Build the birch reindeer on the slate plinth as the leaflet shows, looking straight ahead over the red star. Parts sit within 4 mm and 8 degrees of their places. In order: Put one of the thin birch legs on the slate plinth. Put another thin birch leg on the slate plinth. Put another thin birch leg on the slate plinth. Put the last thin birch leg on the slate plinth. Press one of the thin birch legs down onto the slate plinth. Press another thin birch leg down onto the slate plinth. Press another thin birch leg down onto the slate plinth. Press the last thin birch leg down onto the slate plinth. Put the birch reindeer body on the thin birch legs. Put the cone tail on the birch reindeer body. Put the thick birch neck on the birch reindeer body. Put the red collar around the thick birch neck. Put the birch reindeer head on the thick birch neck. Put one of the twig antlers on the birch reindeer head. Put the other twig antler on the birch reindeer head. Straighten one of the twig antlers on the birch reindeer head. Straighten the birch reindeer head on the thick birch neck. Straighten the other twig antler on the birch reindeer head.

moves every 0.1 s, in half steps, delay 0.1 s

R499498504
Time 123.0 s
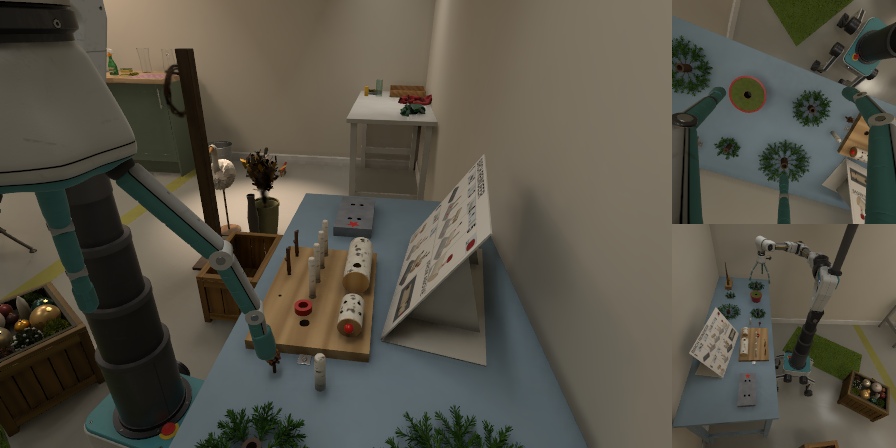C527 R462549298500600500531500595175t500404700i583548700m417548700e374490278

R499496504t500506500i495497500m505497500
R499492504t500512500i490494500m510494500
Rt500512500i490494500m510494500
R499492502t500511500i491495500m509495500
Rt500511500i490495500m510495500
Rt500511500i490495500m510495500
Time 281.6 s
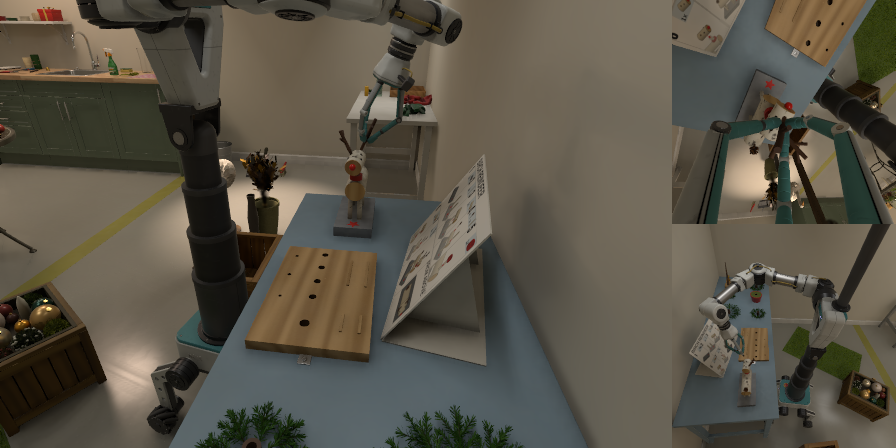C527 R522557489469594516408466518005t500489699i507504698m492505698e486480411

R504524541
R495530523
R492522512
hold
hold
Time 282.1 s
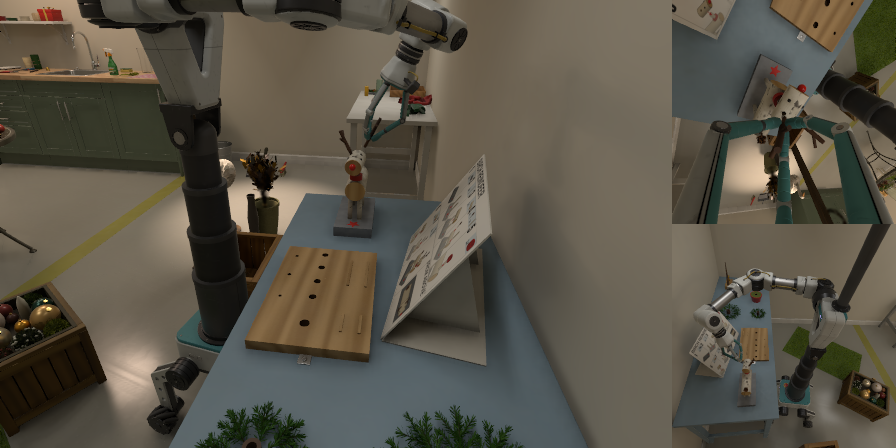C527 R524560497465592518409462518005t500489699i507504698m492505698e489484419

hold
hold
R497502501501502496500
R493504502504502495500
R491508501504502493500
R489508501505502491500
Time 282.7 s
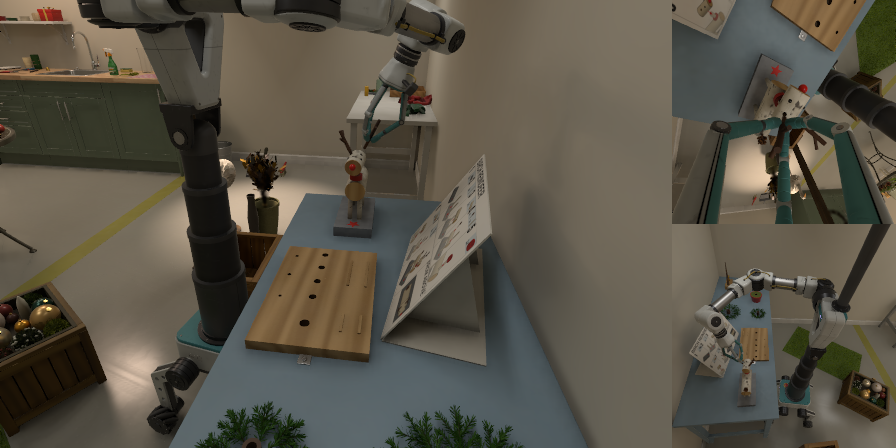C527 R524560498467593519409464519005t500489699i507504698m492505698e489484418

R489510501503504490500
R491510503503504490500
R491508503e494496486
R492508504
R496506505
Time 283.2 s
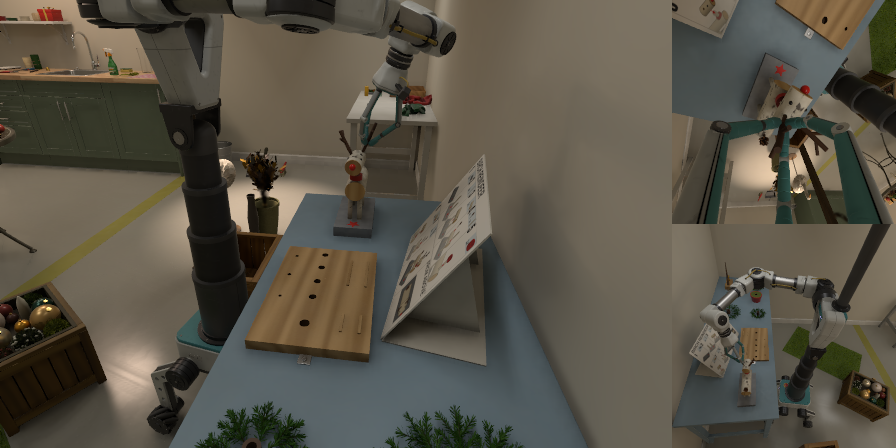C527 R523563498473594522407469520005t500489699i507504698m492505698e487484413

R496506505
R496504505
R496504505
hold
R496504505
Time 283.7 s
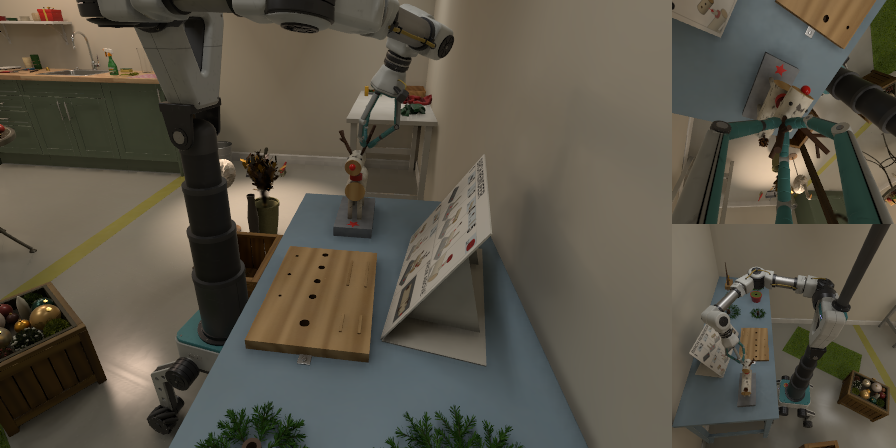C527 R522564498473594522407469520005t500489699i507504698m492505698e487484413

R496504505
Ri496496498m506497498
R497502503
hold
hold
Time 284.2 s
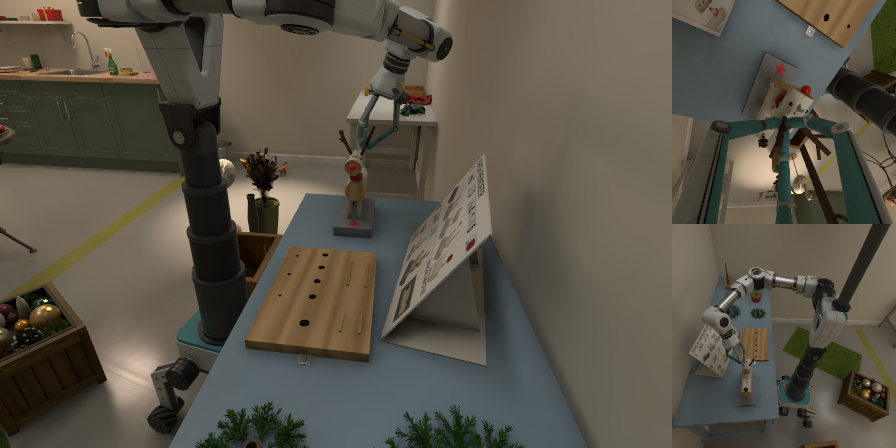C527 R522565498473594522407469520005t500489699i507503698m493505698e487485413

hold
hold
R499498504500502500500t500505499i495498499m504497499
R497498503498504499500
hold
R497500503498504499500t500504498i495497498m505496498
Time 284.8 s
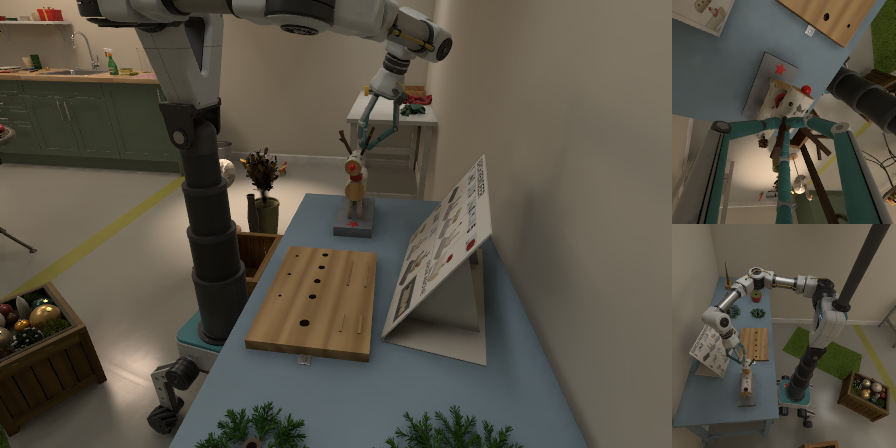C527 R522565498473594522407469521006t500490699i507504699m493505699e487485413

R499500504497504501500
R499500504497504501500
R499498504497504501500
R499498504498504499500
hold
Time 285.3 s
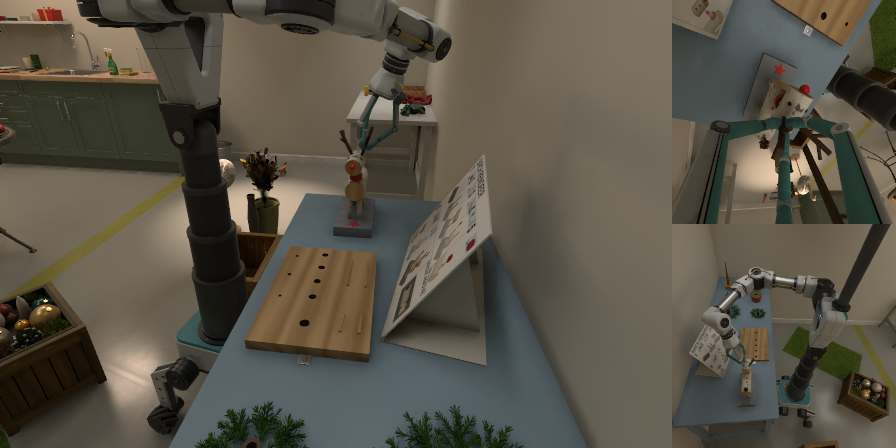C527 R522566498473594521408469524005t500490699i507504699m492505699e487484413

R497500503498504499500
hold
R497500503498504499500
R497500503498504499500
R497504503
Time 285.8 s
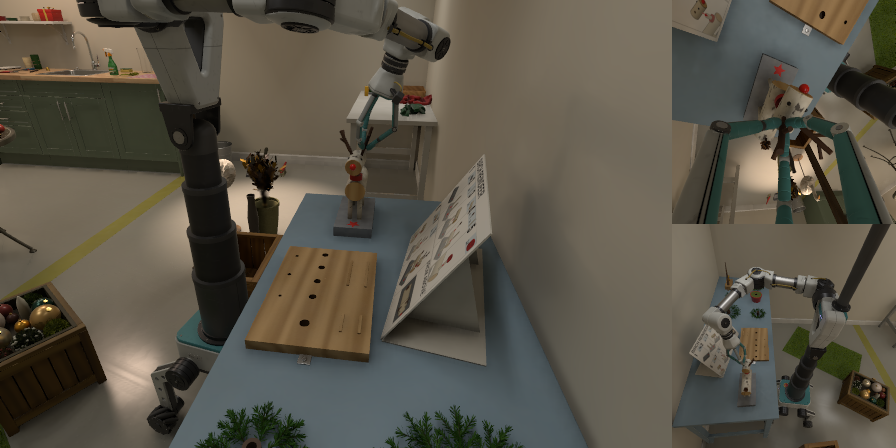C527 R521566499474594521409469526005t500490699i507504699m492505699e487484413

R494508504
R494512504
R494512506
R494508504
hold
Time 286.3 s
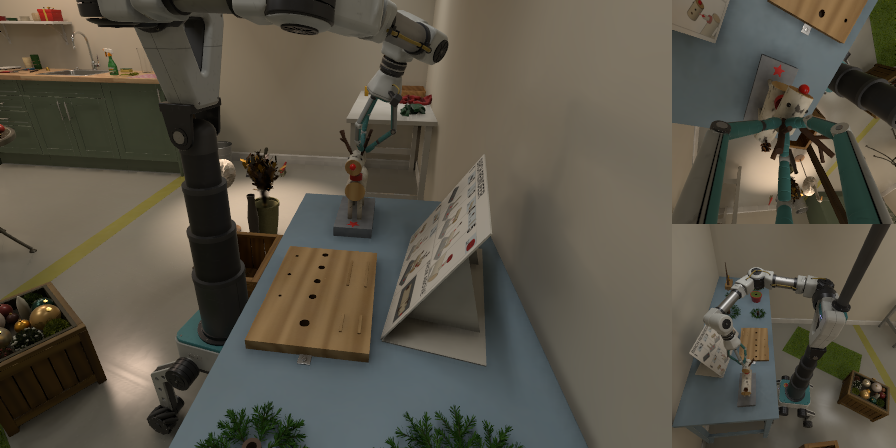C527 R521568499475594521409469528005t500490699i507504699m492505699e487485413

hold
hold
R499498504502498501500
R499498504503494499500
R499498502503492499500
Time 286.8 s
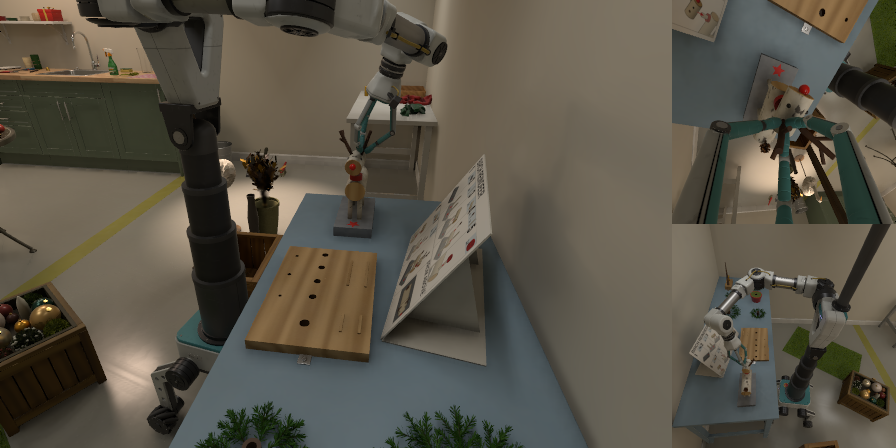C527 R520568499474594521409469527005t500490699i507504699m492505699e487485413

R499498502503492499500
hold
hold
hold
Rt500503500i496498499m504497498
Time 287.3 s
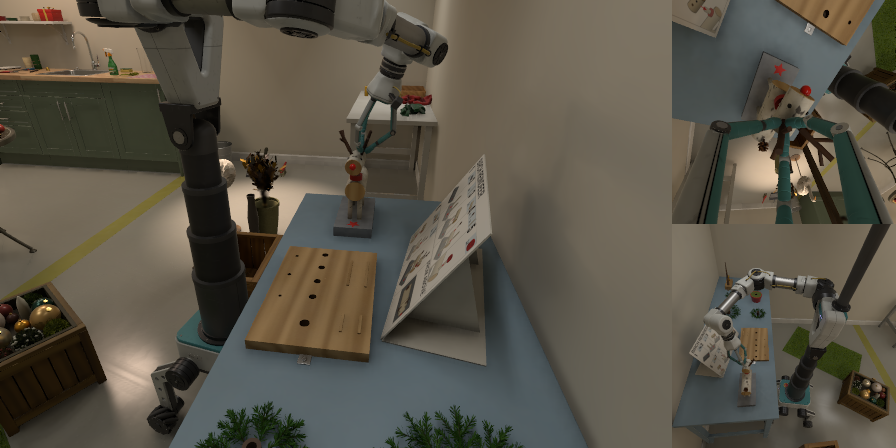C527 R521568499474594522408469523005t500490699i507504699m492505699e487486413

Rt500501500i499499500m502499500
Rt500499500i501500500m499500500
Ri501501500m499501500
Rt500498500i502501500m498501500
Rt500498500i502501500m498501500
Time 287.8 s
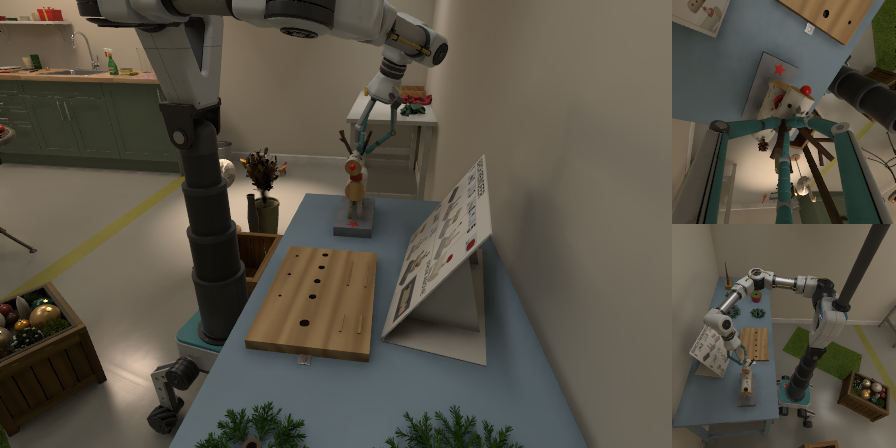C527 R521568499474594522408469523008t500488699i508505699m491506699e487486413

Rt500494500i506504500m494503500
Rt500489500i511507500m489506500
Rt500488500i512507500m488506500
hold
Rt500497500
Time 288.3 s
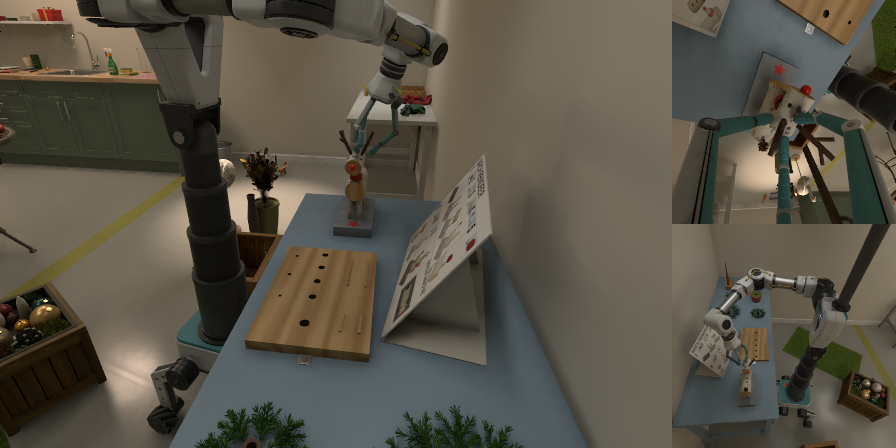C527 R521568499474594522408469523035t500475699i520512699m479512699e487486413

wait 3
Rt500505500i495497500m504498500
Rt500510500i491494500m509495500
Rt500511500i490494500m510495500
Rt500511500i490494500m510494500
Rt500501499i497499499m502499499
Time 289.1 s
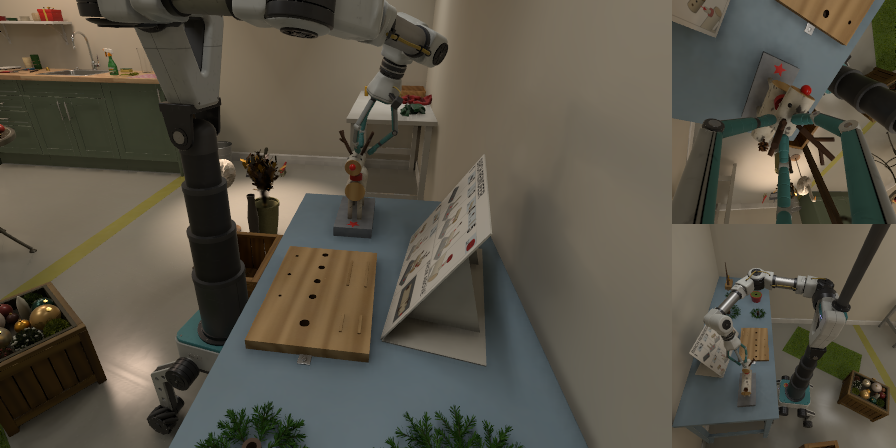C527 R521568499474594522408469523021t500483699i515508699m485509699e487486413

Rt500505499i493496498m507496498
Rt500503500i497499500m503498500
Rt500502501i498499501m502499501
Rt500499501i501500501m499501501
Rt500503499i495496498m505497498
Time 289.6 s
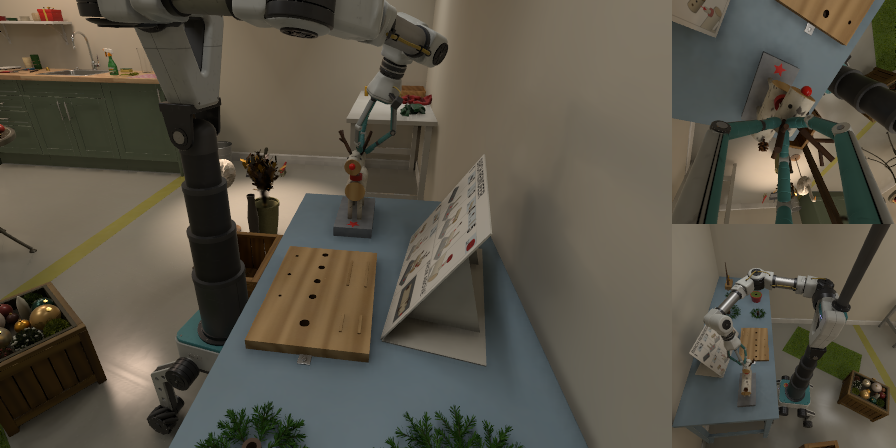C527 R521568499474594522408469523008t500489699i508505699m491505699e487486413

Rt500504498i495497497
Rt500506498i493496497m506496498
Ri494497498
hold
Rt500504499
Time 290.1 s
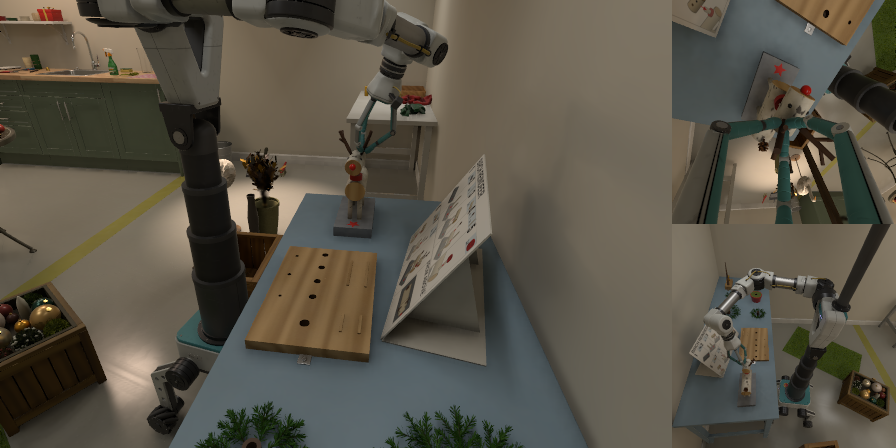C527 R521568499474594522408469523005t500490699i507504698m492505699e487486413

hold
hold
R499498504498504499500
R497498503496508501500
R497498503495512503500
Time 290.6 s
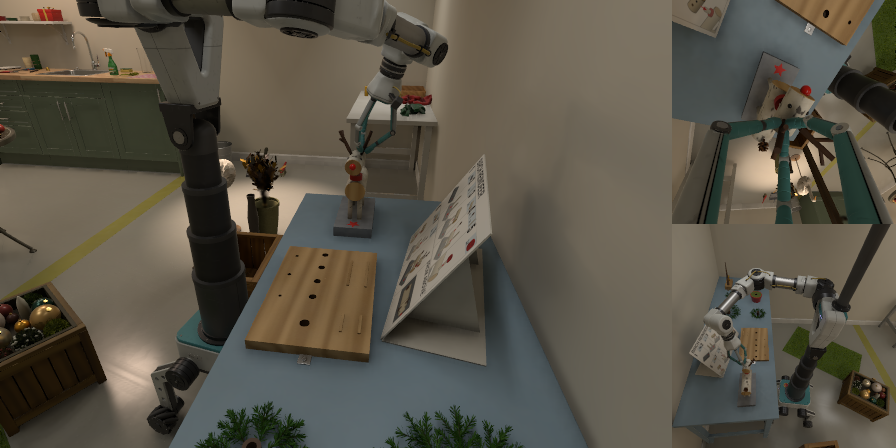C527 R521568499474594522408469523005t500489699i507504699m492505699e487486413

R497498503495514503500
R499498502495514503500
R499498502496512501500
R499498504496508501500
hold
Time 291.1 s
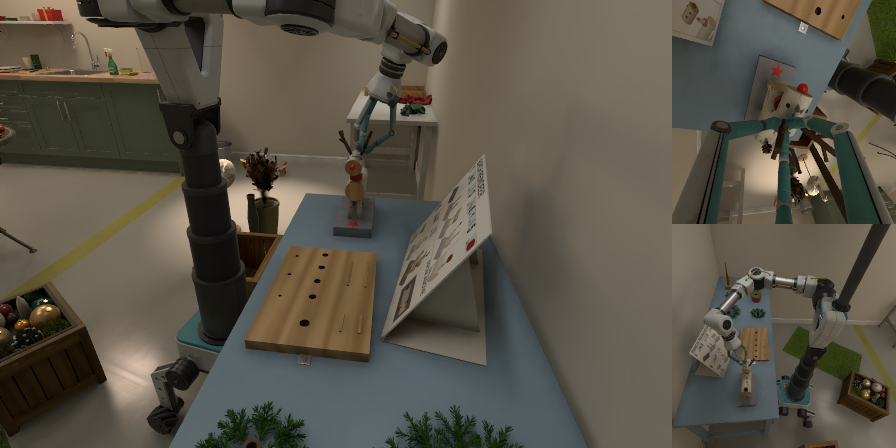C527 R521568499475594521411469533005t500489699i507504699m492505699e487485413

hold
hold
Ri496496499m506497498
hold
Rt500502499i498498499m503498499
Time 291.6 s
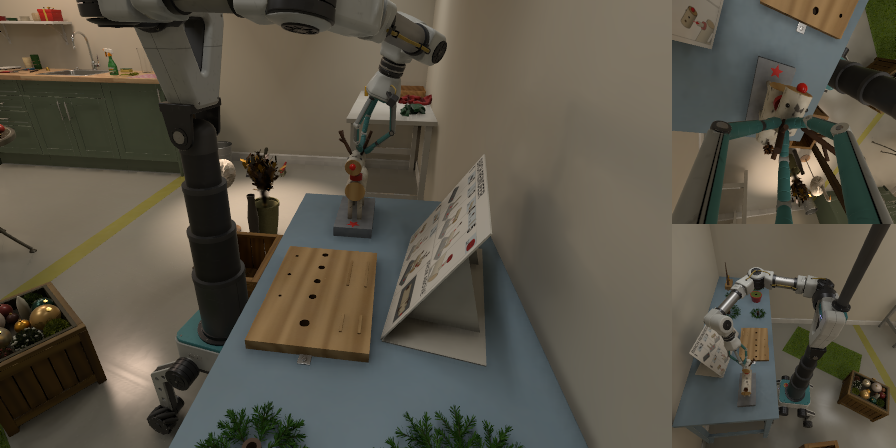C527 R521568499475595520411469535005t500489699i507504699m492505699e487484414

Rt500501500i499500499m499500500
Rt500499500i500501499
Rt500498500i501501500m498501500
Rt500497500i502501500m498501500
Rt500497500i502502500m497501500
